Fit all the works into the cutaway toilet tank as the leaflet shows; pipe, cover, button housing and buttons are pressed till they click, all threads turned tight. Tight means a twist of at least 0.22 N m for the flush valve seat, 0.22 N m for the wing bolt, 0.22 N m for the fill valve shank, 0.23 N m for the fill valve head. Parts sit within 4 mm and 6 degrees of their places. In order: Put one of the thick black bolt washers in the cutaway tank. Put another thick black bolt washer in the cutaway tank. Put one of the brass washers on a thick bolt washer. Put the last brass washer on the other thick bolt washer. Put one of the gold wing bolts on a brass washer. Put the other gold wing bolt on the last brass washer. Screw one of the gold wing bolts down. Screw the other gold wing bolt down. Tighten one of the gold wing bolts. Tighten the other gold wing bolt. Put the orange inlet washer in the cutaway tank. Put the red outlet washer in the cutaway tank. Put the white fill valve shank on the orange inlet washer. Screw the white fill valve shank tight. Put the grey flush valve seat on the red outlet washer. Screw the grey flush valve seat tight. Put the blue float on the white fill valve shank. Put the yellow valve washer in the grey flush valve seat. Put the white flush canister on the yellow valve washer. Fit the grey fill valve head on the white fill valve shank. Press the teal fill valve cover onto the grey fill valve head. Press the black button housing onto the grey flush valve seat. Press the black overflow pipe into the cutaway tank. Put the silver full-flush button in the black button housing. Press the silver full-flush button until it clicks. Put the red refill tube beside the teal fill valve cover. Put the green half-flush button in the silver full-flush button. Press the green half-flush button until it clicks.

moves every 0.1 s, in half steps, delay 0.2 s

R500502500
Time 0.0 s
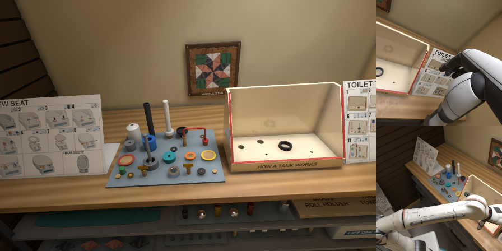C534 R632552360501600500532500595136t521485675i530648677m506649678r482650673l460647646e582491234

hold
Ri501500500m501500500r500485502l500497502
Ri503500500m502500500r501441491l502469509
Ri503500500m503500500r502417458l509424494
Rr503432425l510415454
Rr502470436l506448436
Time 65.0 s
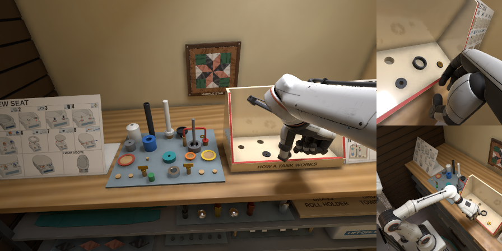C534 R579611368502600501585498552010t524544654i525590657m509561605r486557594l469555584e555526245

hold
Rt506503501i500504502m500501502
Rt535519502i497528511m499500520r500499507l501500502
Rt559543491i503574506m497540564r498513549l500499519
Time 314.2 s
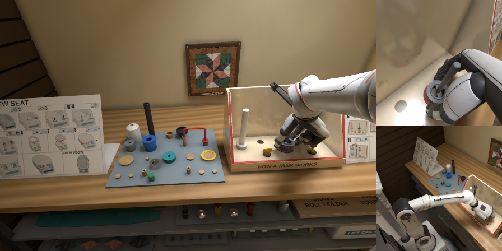C534 R588618396477595521587511548058t522527677i534606679m509608678r486557592l470556584e554522267

R502502500502492500500t499501500i500498500m500499500
R500502498502504500500t500506499i499497499m500497499r500500498l500500498
R498502498502518500500t500511498i499495498m500495498r500500496l501500496
R498502496500536500500t501513498i499494499m500494498r500500496l501501496
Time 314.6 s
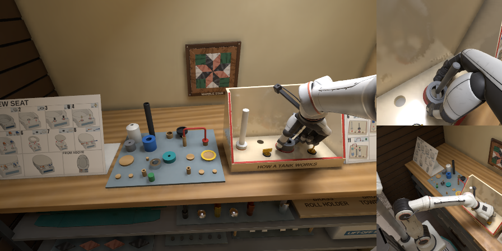C534 R588618396475595520584510553054t522529677i534603678m509605678r486557593l470555584e553522267

R496502496498550500500i499493499m500493498r500500496l501501496
R496502496498562500500r500501496l501501496
R496502496500572500500t500511498i499492499r500501496
R494502499498578500500r500501496l500501497
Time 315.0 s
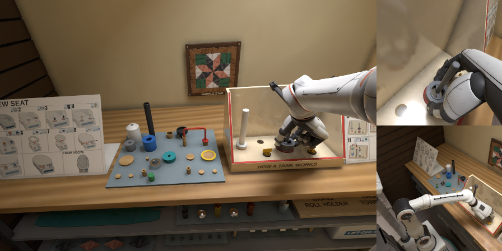C534 R588618396484595528597511521052t522530677i534603678m509605678r486557587l470557579e554522270

R492502499498588500500t500512498r500501496l500501497
R492502499498594500500t500509499i499495499m500495499l500500498
R492502501498580500500t500503500i500498500m500499500r500500501l501499501
R494502500498554500500t500499500i500501500m500501500r500499503
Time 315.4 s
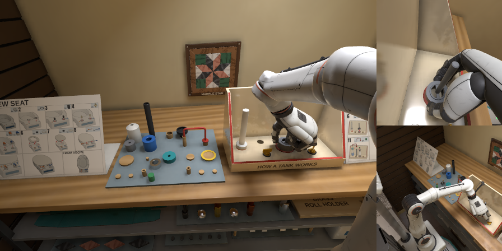C534 R587618396505594533590510458052t522530677i534603678m509605678r486558583l469558575e554524287

R498502498498510502500t500499500i500501500m500502500
R502502498498464502500t500498500i500502500m500502500r500500501l500500501
R508502497500428502500t500497500i500502500m500502500
R508502497500408502500t500497500i500503500m500502500
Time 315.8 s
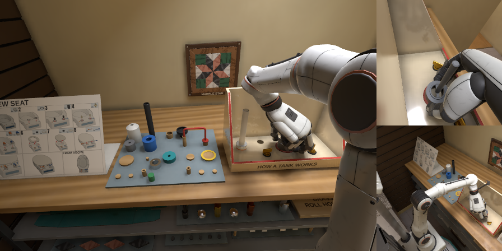C534 R587618396508595531585510448056t522528677i534605679m509607678r486557585l470557577e554525291

R508502497500404502500
R506502500502410500500m500503500
R506500500502422500500
R506502500502432500500
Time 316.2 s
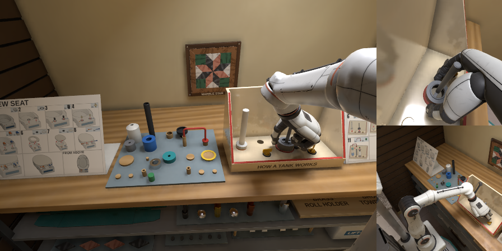C534 R587618396486595528599511512061t522526677i534608679m509608678r486557586l469557577e555522272

R506502501504446500500t499505500i500494500m500496501r500500508l501499507
R504500502504464500500t499506500i500493500
R502500500502478500500i500493499m500495500
R502502500502488502500t500501499i500497499m500499499
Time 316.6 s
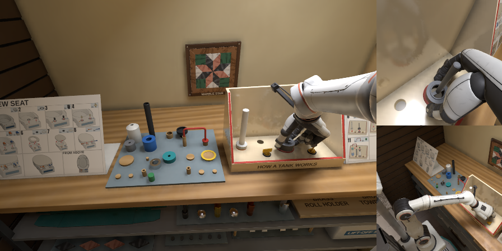C534 R588618396476595521586510550055t521529677i534604679m509606678r486557592l470555583e554522267

R500502500502498502500t500505499i499496499m500497499r499500499l500500499
R500500498500512500500t501510498i499494499m500495499r500500496l500500496
R498500498500528500500t501513498i499493499m500494499l501500496
R496502496500544500500i499492499r500500496l501501496
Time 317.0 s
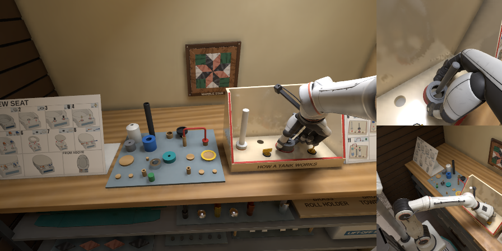C534 R588618396476595521585511552053t521530676i534603678m509605678r486557592l470556583e553522267

R496502496500556500500r500500496l501501496
R496502496498566498500r500500496
R494502497498576498500r500501496l500501497
R492502499498584500500r499501496l500501497
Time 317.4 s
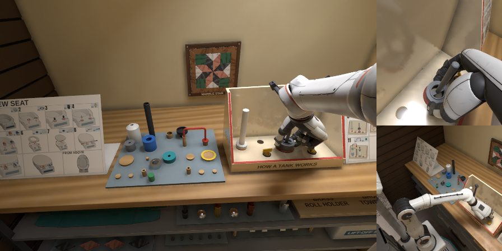C534 R588618396486595529598510515052t522531677i534603678m509605678r486557586l470557578e554522271

R492502499498594500500
R492502501498588500500r499501497l500501497
R494502500498570500500
R496502500498546502500r500502498l500501498
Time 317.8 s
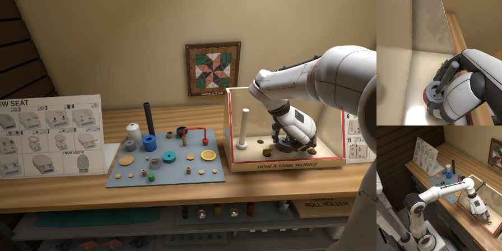C534 R587618396507594532587510451052t522531677i534603678m509605678r486558582l469558574e554524289

R496502498498520502500
R498502498
Rr500502499
hold
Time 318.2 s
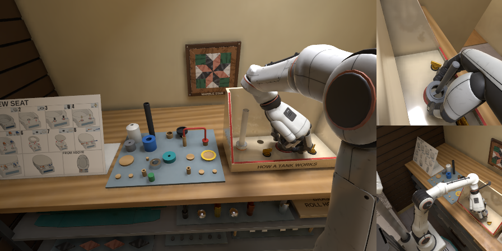C534 R587618396513595530575510434052t521531676i534603678m509605678r486560580l469559572e554526297

R500502498500500500500
hold
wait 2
Rt501507499i499496499m500496499
R498500498498498500500t500501500i500499500m500499500
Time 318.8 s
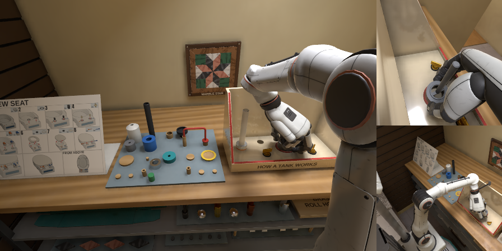C534 R587618396513594530575510434052t521531676i534603678m509605678r486561580l469559572e554526297

R500500498498478500500t500499500i500501500m500501500
R502502496500452502500t500499500i500501500m500502500
R506502496502426502500t499498500i500502500m500502500
R508502497502408500500t499497500i500502500m500503500
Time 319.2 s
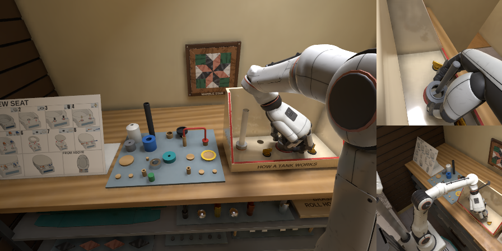C534 R587618396508595531585510448055t522529677i534605679m509607678r486561580l469559572e554525291

R508502499502404500500t499496500i500503500m500505500
R506502500502408500500t500497500m500505500
R506502500502420500500m500505501
R504502500502434500500m500504501
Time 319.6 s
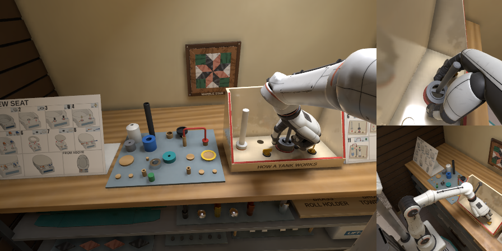C534 R587618396486595528599511512062t521525677i534608679m509609677r486561580l469559572e555522272

R504500502502448500500t500506500i499493500m500497501r500496514l501496512
R504502502502462500500i499493499m500496500
R504502502502478500500i500493499m500495500
R502502500502488500500t500499500i500499499m500495500
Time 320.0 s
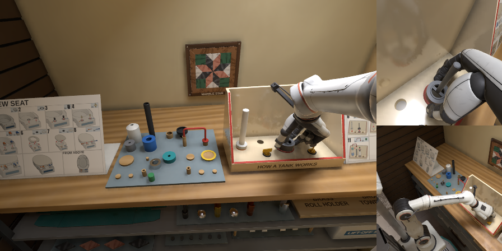C534 R588618396476595520586511550055t521529677i534604679m509608678r486557591l470555582e554522267

R500502498502498500500m500495500
R500502498502512500500t500502500i500498500m500499500
R498502496500526500500t500507499i499495500m500498499r500500498l501501499
R496502496498542500500t501512498i499493499m500495498r500500496l501501496
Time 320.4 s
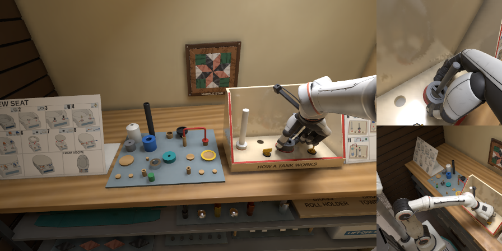C534 R588618396476595521585510552055t521528677i534604678m509605678r486557593l470555584e553522267

R496502496500556500500t501512498i499492499m499493498r500500496
R496502496500568500500r500500496l501501496
R494502497498578500500t504510498r500500496l501501496
R494504499498586500500r500501496
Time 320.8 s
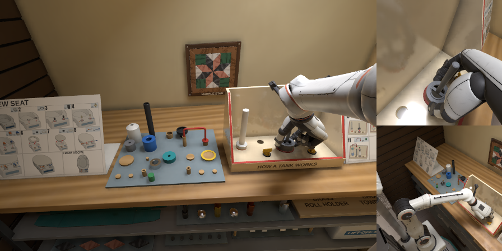C534 R588618396485594529598510515051t518532676i535603678m509605678r486557589l470556580e554522270

R492504501498596500500t508510498r500501496l500501497
R490504503498590500500t510511499i498493498m500495499r500501496l500501497
R493504507496572500500t512512499m500497499r499501496l500501497
R494504500496548500500
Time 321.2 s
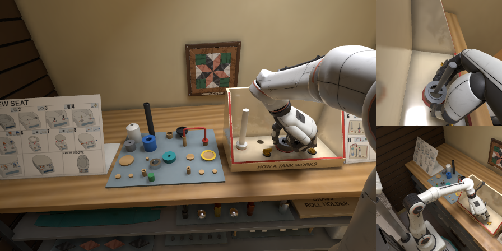C534 R587617396507594533587511452051t518531676i535603678m509605678r486558584l470558576e554524288

R498506502498524500500t508511499m500495499r499502498l500501498
hold
hold
Rt509511499i498492499r500502498
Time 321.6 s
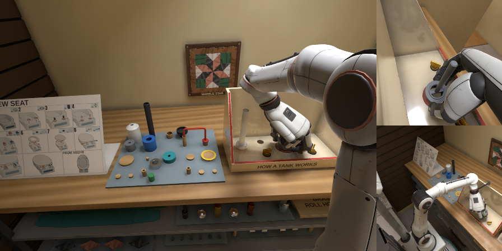C534 R587617396514594530575510435051t518531676i535603678m509604678r486560581l469559573e553526296

Rt505506499i499496499m500498499r500501499
Rt499500500i500501500m500500501r500499500
Rt499499500m500501500r500499501
Rt500499500i500502500m500502500
Rt501498500i500502500m500502500
Rt501497500i500503500m500503500
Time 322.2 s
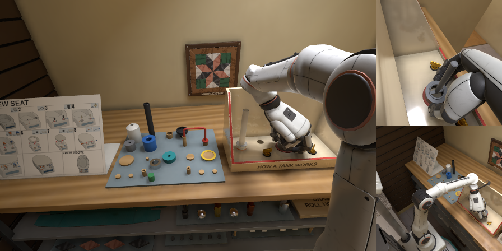C534 R587618396514595530575510434055t518529676i535605678m509606678r486560581l469559573e553526297

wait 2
Rt500499500
hold
R502500500500488500500
R504500498500466502500l499500500
R506502498500440502500t500499500m500499500r500499502l500499502
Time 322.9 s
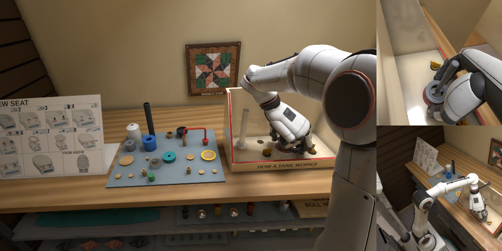C534 R587618396513595530575510435061t518526676i535608678m509609678r486560581l469559573e554526296

R508502497502416500500t501499500i499500500r500500505l501497504
R508500497502406500500t502499500r500500505l501497504
R506500498502408502500r500500504l501498503
R506500500502414500500m500501500r500499503l500500502
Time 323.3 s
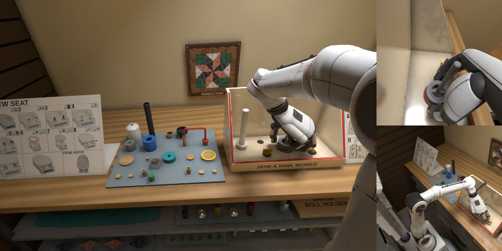C534 R587618396497595532597510479061t519525676i534608678m509607677r486559584l469557576e555523278

R506502500502428500500l500500502
R506502501502440500500t501501500i500498500m500501501r500498507l501500507
R504500502502456500500t501505500i500495500m500501501
R504500502502472500500i500495500
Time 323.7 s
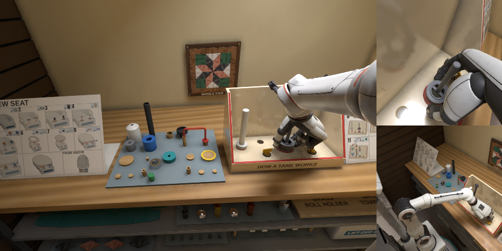C534 R587618396479595523592511537061t520525676i534608678m509608677r486558588l469556579e554522268

R502502500502484500500t501504500i500495500
R500502500502492500500t500503500i499500500
Rt500503500i499498500m500497500r500500499l500500499
Rt500510499i499494499m500494499r500501496l500500497
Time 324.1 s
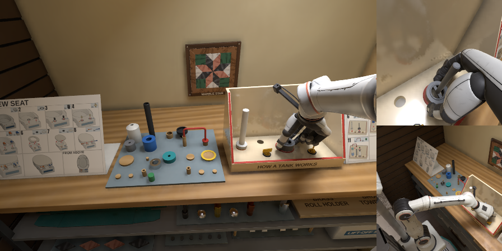C534 R588618396475595519583510555055t521529676i534604678m509608678r486557594l470555585e553522267

Rt501516497i499490498m500491498r500500496l501501496
Rr500500496l501501496
Rt501517497i499489498m500491498r500500496l501501496
Rr500500496l501501497
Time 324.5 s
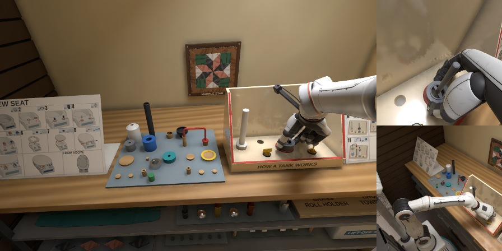C534 R588618396475595520583510555052t521531676i533603678m509606678r486557590l470556581e553522267

Rr500501496l501501497
Rr500501496l500501497
hold
R502500498r499501496l500501497
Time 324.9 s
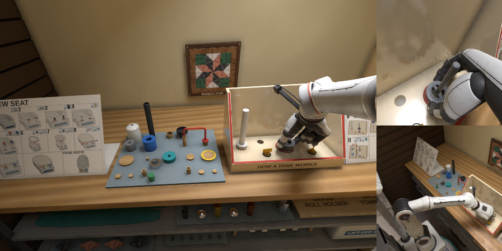C534 R588618396475595520583510555051t521531677i534603678m509605678r486558585l470557577e553522267

hold
hold
R500502498500510500500r500502498l500501498
R498502496500522498500
